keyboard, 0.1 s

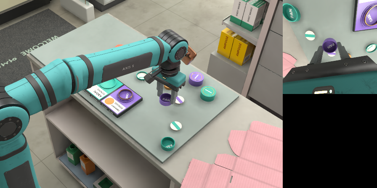R 109 924 890, 1 100 -1, -77 1 64, 47. Base. Camera 1014, 2 72 70, 100 -2 0

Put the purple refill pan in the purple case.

> a23 w9 x6
